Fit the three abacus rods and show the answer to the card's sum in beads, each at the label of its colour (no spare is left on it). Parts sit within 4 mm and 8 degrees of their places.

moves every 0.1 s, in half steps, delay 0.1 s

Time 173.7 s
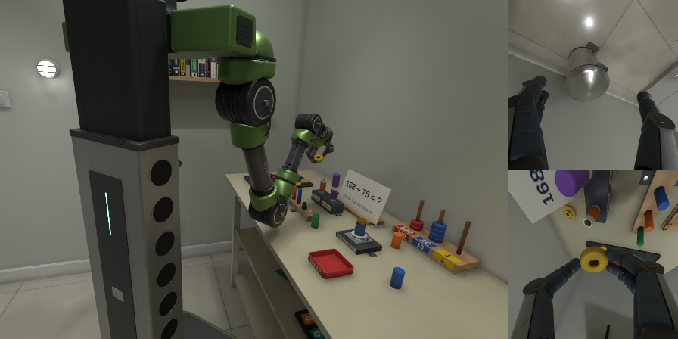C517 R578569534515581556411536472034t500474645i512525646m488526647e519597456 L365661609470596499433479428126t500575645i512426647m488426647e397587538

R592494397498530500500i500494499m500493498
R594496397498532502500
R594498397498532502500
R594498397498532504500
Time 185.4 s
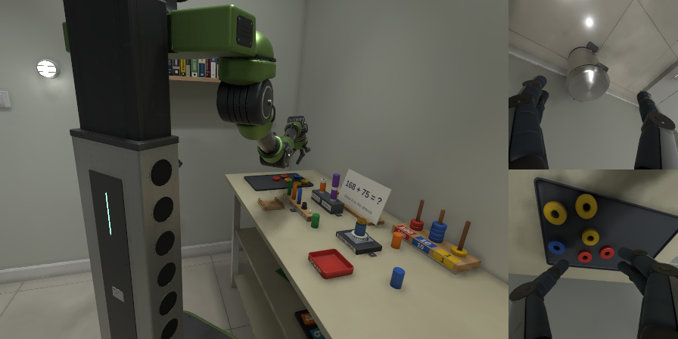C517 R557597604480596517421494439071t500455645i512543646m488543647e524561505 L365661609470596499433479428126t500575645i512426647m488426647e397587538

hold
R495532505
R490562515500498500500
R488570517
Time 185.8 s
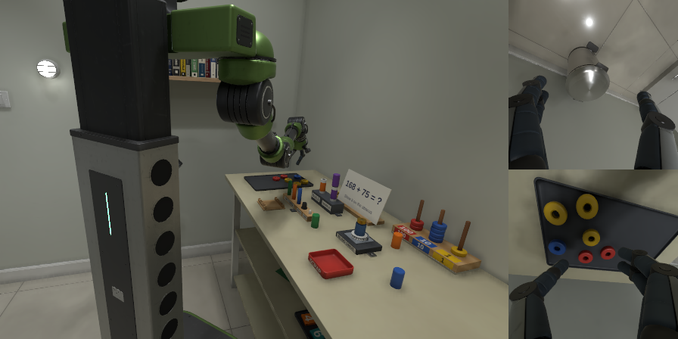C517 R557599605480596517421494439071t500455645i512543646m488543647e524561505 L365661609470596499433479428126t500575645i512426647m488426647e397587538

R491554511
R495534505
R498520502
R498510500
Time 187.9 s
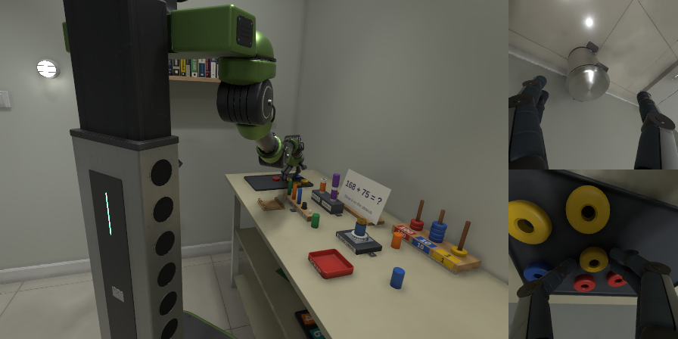C517 R555620607480596517421494438047t500467646i512531646m488532647e523562505 L365661609470596499433479428126t500575645i512426647m488426647e397587538

Rt500505500i500495500m500494500
Rt500505500i500495500m500494500
R501498496t500505500i500495500m500494500
R501486496t500501500i500499500m500499500
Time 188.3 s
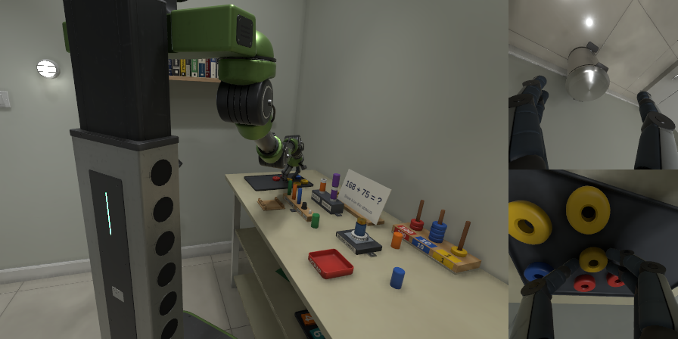C517 R555620607480596517421495438036t500472646i512526647m488525647e523562505 L365661609470596499433479428126t500575645i512426647m488426647e397587538

R501474496t500504499i500498500m500497499
R501474496t500509497i500495498m500494497
Rt500512496i500492498m500491497
R501492496
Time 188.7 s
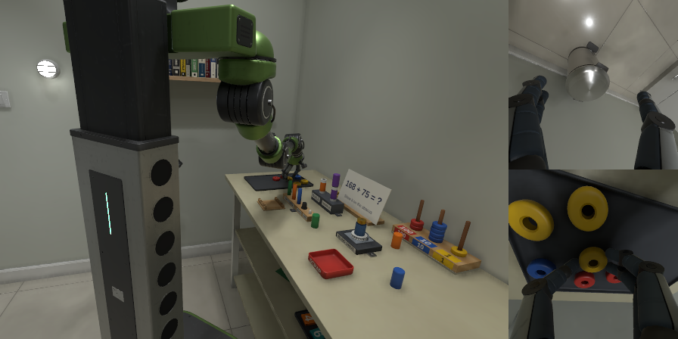C517 R555618607480596517421494438034t500474645i512525646m488524647e523562505 L365661609470596499433479428126t500575645i512426647m488426647e397587538

Ri500491498m500491498
Rt500506499i500494499m500493499
hold
R505482489
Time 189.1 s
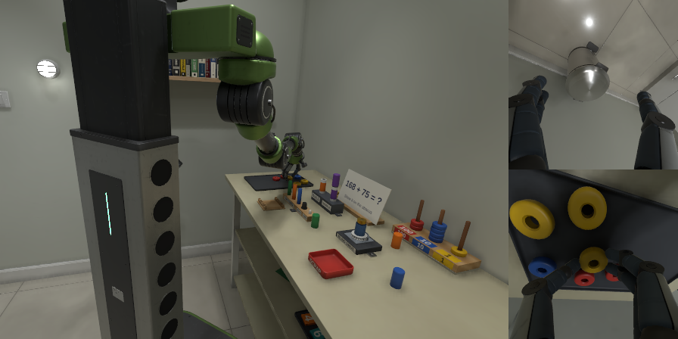C517 R555617607479596517421494438034t500474645i512525646m488524647e523562505 L365661609470596499433479428126t500575645i512426647m488426647e397587538

R518454472t500507498m500493498
R533428450500502500500
R545414429500506500500
R555416412500510500500
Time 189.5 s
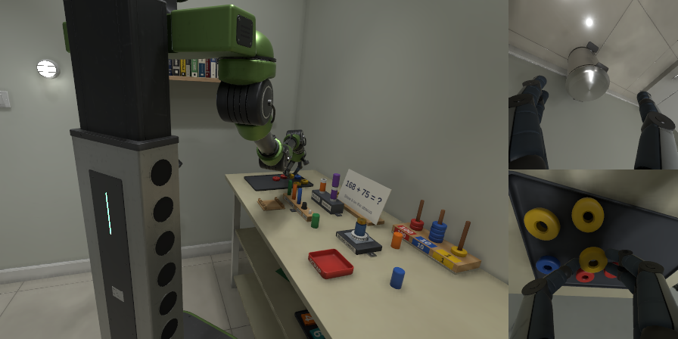C517 R558610602480596517421495439034t500473645i512525647m488524647e524567500 L365661609470596499433479428126t500575645i512426647m488426647e397587538

R560418405500514500500t500509498i500493498m500492498
R565422401498516502500t500510498i500492498
R565422399498520502500t500511497m500491497
R565424399498524502500
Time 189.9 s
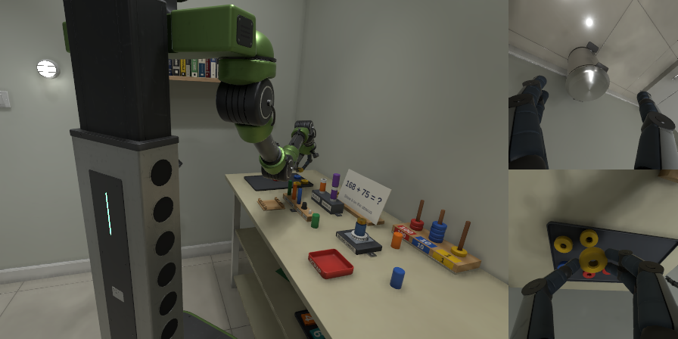C517 R567598589481596519417495444034t500474645i512525646m488524647e527571495 L365661609470596499433479428126t500575645i512426647m488426647e397587538

R565424399500526500500
R565426397500526500500m500491498
R565426397500526500500
R568432396498526500500
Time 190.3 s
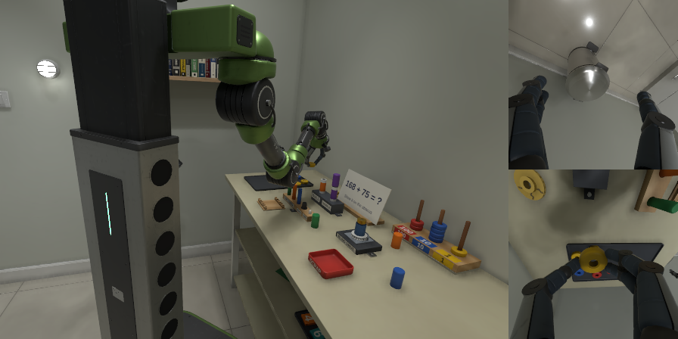C517 R578586573484596521410495456033t500474645i512525646m488524646e532574489 L365661609470596499433479428126t500575645i512426647m488426647e397587538

R570440394498526500500
R572452390498526502500
R575464387500526502500
R575476385500526500500t500508498i500493498m500492498
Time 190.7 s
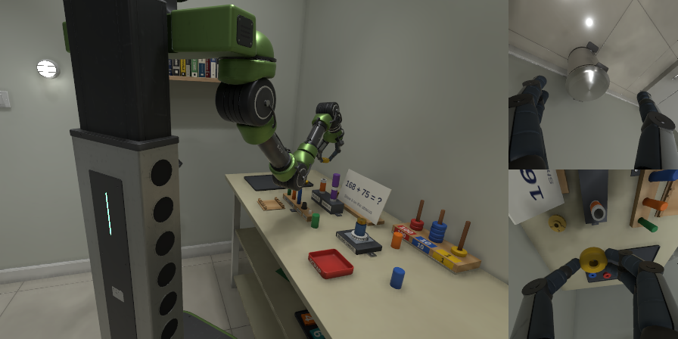C517 R589575556487596523405494470033t500474645i512525646m488524647e538575484 L365661609470596499433479428126t500575645i512426647m488426647e397587538

R575486383500524500500t500507498i500494498m500494498
R575494383498524500500
R575498383498526500500
R575498383498526500500
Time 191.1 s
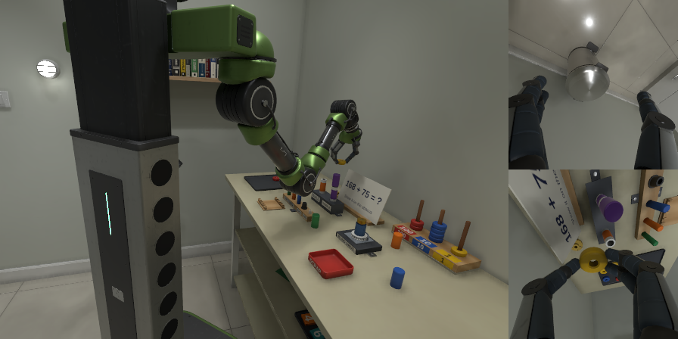C517 R603572535491596525401494486034t500474645i512525646m488524646e545577474 L365661609470596499433479428126t500575645i512426647m488426647e397587538

R575500383500526500500
R575498383500526500500
R575500383500526500500
R575498383500526500500
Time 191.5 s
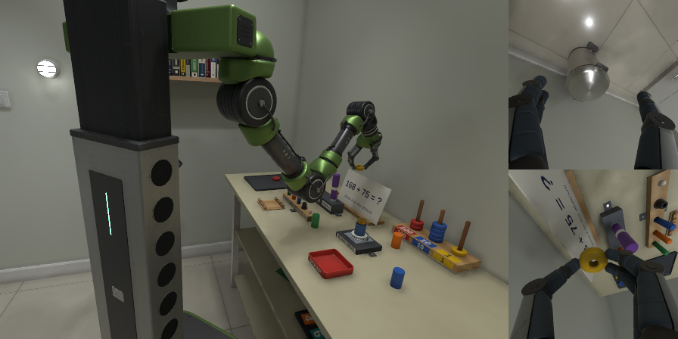C517 R616572515494596526400494501034t500474645i512525646m488524646e551578465 L365661609470596499433479428126t500575645i512426647m488426647e397587538

R575500383498526500500
R575498383498524500500
R575498383498524500500
R575498383500526498500
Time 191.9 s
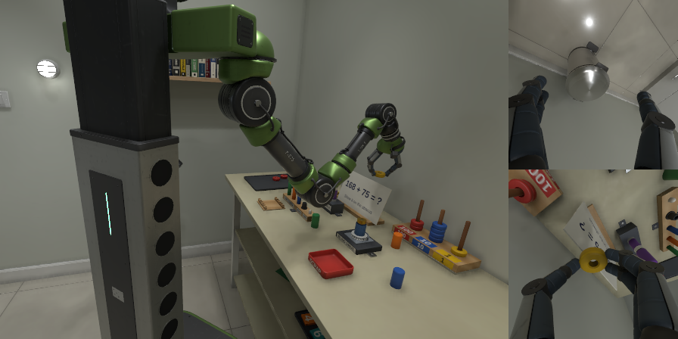C517 R627573499497596527401494514034t500474645i512525646m488524646e555577459 L365661608470596499433479428126t500575645i512426647m488426647e397587538

R575498383500526498500
R575498383500526498500
R575498385500526500500
R573498384500526500500
